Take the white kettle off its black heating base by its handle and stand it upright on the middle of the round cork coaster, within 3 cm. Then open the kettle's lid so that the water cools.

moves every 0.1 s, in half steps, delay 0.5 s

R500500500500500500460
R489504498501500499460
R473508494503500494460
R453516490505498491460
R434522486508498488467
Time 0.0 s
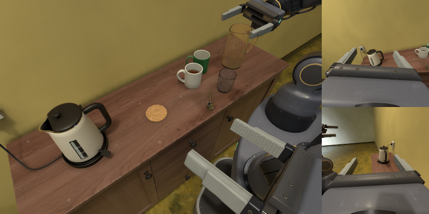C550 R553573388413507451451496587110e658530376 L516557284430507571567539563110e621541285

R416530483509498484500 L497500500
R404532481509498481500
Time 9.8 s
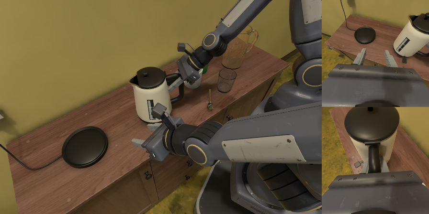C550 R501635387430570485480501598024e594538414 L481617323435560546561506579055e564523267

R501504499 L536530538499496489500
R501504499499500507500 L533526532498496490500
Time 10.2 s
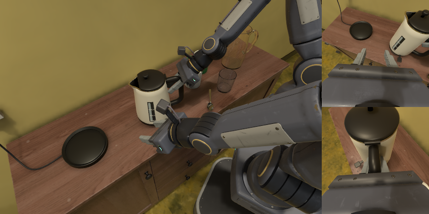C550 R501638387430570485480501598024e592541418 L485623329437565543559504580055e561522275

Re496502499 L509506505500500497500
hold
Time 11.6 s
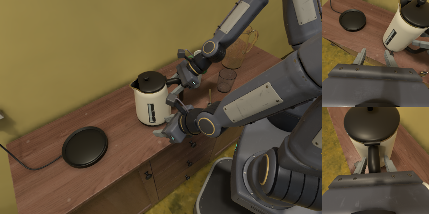C550 R500640387429569486480500598052e590543420 L494631338442571540557500582055e564522296

R503482500 L509504511
R506460500 L520510526
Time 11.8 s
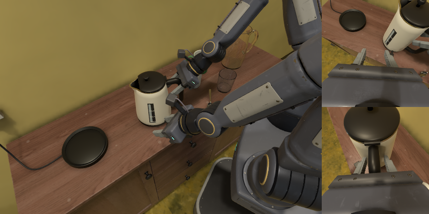C550 R500640387429569486480500598052e590543420 L494631338442571540557500582055e564522296

R510434501 L533516544499500499500
R510418501 L541522556498500496500
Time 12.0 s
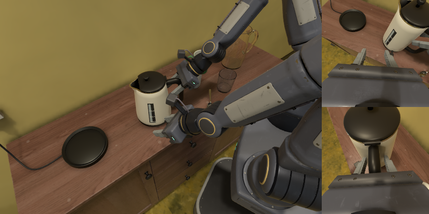C550 R500640387429569486480500598052e590543420 L494630338442571540557500582055e564522296

R508410500 L543524563
R507414498500500497500e545446397 L541524559500502497500
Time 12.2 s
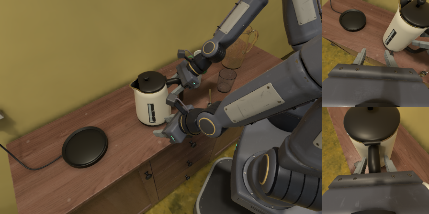C550 R500640387429569486480500598052e590543420 L494630338442571540557500582055e564522296

R503424497500500494500e535464413 L539522555500502497500
R489436498502500489500 L538522556498502496500
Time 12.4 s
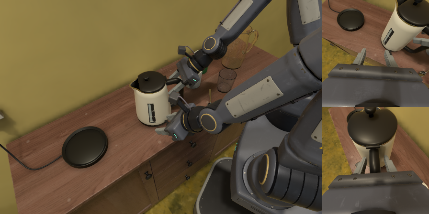C550 R501633387429569486480500598052e595537414 L497633343442571540557500582055e569523305

R476446494505500480500 L540522558
R466456493507500474500 L540524560497502497500
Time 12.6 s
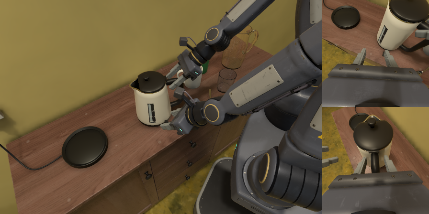C550 R502626387429569486480500598052e598533409 L501635348443572539557500582055e572525309

R456472489508500470500 L549528568497502497500e556542543
R448488488508500467500 L553530575498502496500e553542540
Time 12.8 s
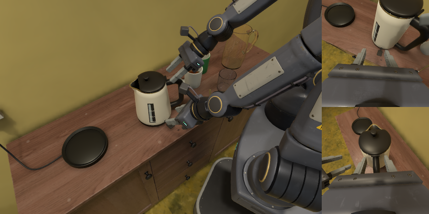C550 R502617387430570486480501598052e603527398 L505637354444573539557500582055e577528318

R450496487507500466500 L549528571e541538532
R458496489507502471500 L540524558500500497500e524526522
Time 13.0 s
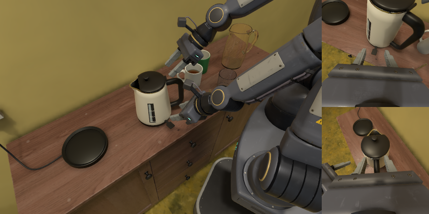C550 R501611387434573486480501598052e605525390 L509640360445574539557500582055e582531323

R468496490506500478500 L530518544e513518515
R481496494504500487500 L521510527499500499500e506510508
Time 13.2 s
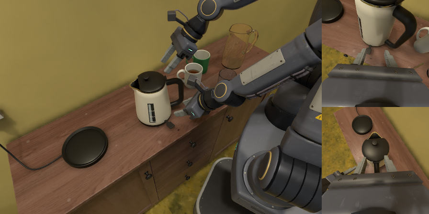C550 R497607386441580488480500598052e601524382 L513643367445575538558500582055e588535327

R493498496 L511504512e502504504
Le499500501
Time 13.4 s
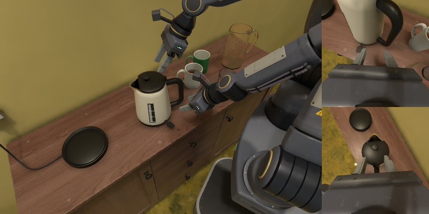C550 R491606385452587490480500598052e593526375 L519646375447575538558500581055e594540332

L501498499
hold
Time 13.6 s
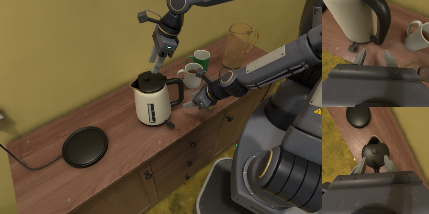C550 R487606384461592493481500598052e584529371 L522649381447576538558500581055e597543334

hold
R496512499499500504500 L488504508500502497497
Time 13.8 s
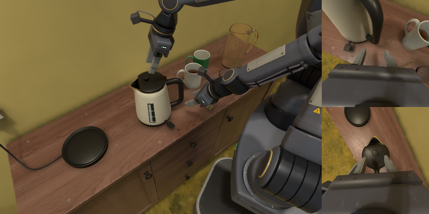C550 R485606384465593493480500598052e580532369 L524650383447576537558500582055e598544335

R490526496498500509500 L474510517
R484538497496500513500 L462514525499502499500e456510533
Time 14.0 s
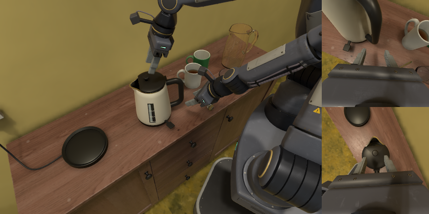C550 R485606384465593493481500598052e580532369 L524650383447576537558500582055e598544335

R483542495497500516500 L459516527497504497500e452512535
R486536495498500514500 L463514526e450508528
R490530496499500510500 L471512520500502497500e454506521
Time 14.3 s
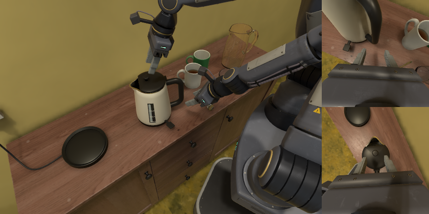C550 R485606384465593493481500598052e580532369 L524650383447576537558500582055e598544335

R494516497499502507500 L485506511
R500504497
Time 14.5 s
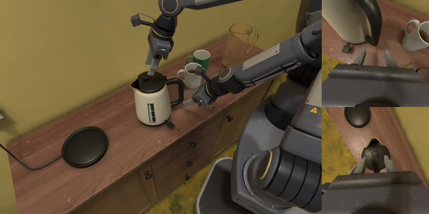C550 R484608383462592493481500598052e579532369 L521651385449577537558500581052e594544338

R503498497500500500500
R503498497500498500460 L503498497500500500460
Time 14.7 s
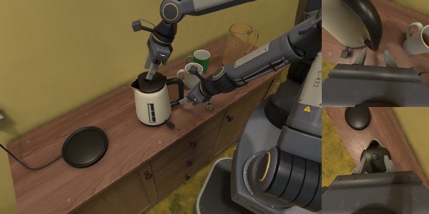C550 R482613383457590491481500598052e578532371 L517652388450578537560500580052e589545341

R501498499500500500460 L500498497500500500460
R501498499500500500460 L500498497500500500460
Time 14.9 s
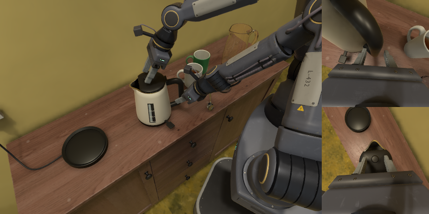C550 R480617383454588491481500598052e577533371 L513654391451579537560500580052e584546344

L501498499
R501500499500500500460 L501500499500500500463
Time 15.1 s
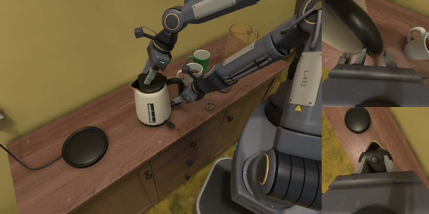C550 R480617383452587491481500598052e577533372 L513654391451579537560500580052e583546344

R501500499500500500472
hold
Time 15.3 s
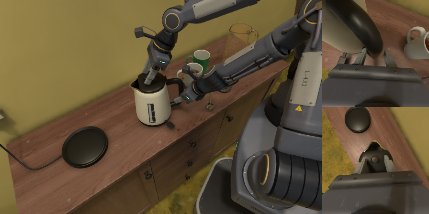C550 R480617383452587491481500598052e577533372 L513654391451579537560500580052e583546344

hold
hold
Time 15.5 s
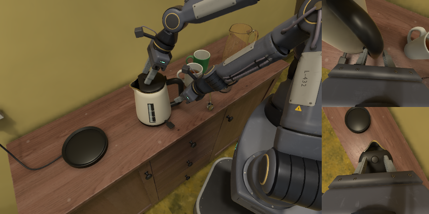C550 R480617383452587491481500598043e578533372 L513654391451579537560500580037e583546344

hold
R500494500500500503500 L504500501500500497500
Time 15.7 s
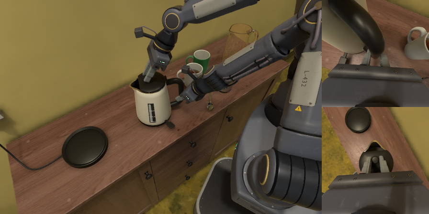C550 R480617383452587491481500598023e577533372 L513654391451579537560500580024e583546344

R500490500500500506500 L506500500501500493500
R499486499499500507500 L507502501501502490500
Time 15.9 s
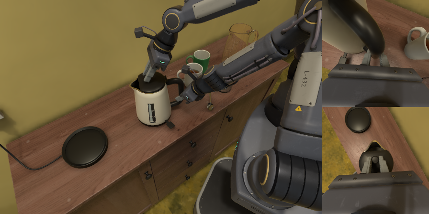C550 R480617383452587491481500598022e577533372 L513654391451579537560499580024e582546344

R499482499498502509500 L510502501504502487500
R499482499
hold
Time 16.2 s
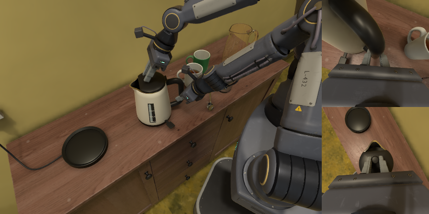C550 R480617383452587491481500598022e577533372 L513654391451579537560499580024e582546344

R499494499501500501500 L511506502
hold
